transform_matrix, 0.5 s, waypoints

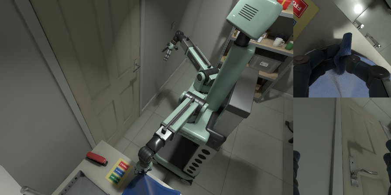R 544 -394 1097, 37 29 -88, -61 79 0, 126, tips 0 -76 146, 12 74 146, -12 74 147. L 122 636 986, 1 4 -100, -74 -67 -3, 0, tips 0 2 144, 12 -11 147, -12 -13 144. Camera -11 882 1945, 34 -58 -74, -84 -54 4
right matrix: -0.696 -0.614 0.374 0.544 -0.541 0.790 0.290 -0.394 -0.473 0.000 -0.881 1.097; gripper: 0.126; thumb: 0.000 -0.076 0.146; index: 0.012 0.074 0.146; middle: -0.012 0.074 0.147
left matrix: 0.675 -0.738 0.009 0.122 -0.738 -0.674 0.040 0.636 -0.024 -0.033 -0.999 0.986; gripper: 0.000; thumb: 0.000 0.002 0.144; index: 0.012 -0.011 0.147; middle: -0.012 -0.013 0.144

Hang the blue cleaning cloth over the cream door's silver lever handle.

right matrix: -0.697 -0.612 0.373 0.544 -0.539 0.791 0.291 -0.394 -0.473 0.002 -0.881 1.097; thumb: 0.000 -0.075 0.145
left matrix: 0.676 -0.736 0.036 0.127 -0.728 -0.661 0.182 0.629 -0.111 -0.149 -0.983 1.120; thumb: 0.000 -0.023 0.127; index: 0.012 0.016 0.133; middle: -0.012 -0.001 0.139
